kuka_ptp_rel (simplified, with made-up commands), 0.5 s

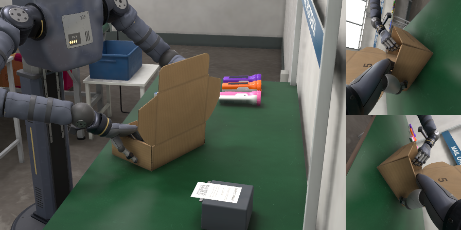R joints 48 58 -73 105 89 -27 -71, 518 -162 786, 51 12 -85, -3 99 13, 13, tips 12 39 124, 21 67 125, 4 67 125, -13 66 122, -28 67 110. L joints 27 36 -37 100 75 -54 -79, 536 97 797, 52 -19 -83, 15 98 -14, 18, tips 15 -41 123, 21 -75 125, 3 -73 125, -13 -71 121, -28 -73 110. Torso joints 649. Base. Camera 1456 -1182 1478, -57 73 -37, 79 61 -1

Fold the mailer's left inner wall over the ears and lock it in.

R: PTP_REL {A1 0.25, A2 0.16, A3 0.48, A4 1.10, A5 -0.88, A6 0.32, A7 1.66}
R: GRIP(64.0)
R: SET_thumb({thumb_x 2.5, thumb_y -30.3, thumb_z 0.7})
R: SET_index({index_x 0.3, index_y 18.5, index_z 0.7})
R: SET_middle({middle_x -0.1, middle_y 17.2, middle_z 0.9})
R: SET_ring({ring_x 0.0, ring_y 17.3, ring_z 0.6})
R: SET_little({little_x 1.0, little_y 15.6, little_z 0.2})
L: PTP_REL {A1 -0.08, A2 0.12, A3 0.05, A4 0.15, A5 0.02, A6 0.02, A7 0.00}
L: GRIP(2.6)
L: SET_ring({ring_x -0.2, ring_y 1.4, ring_z -0.7})
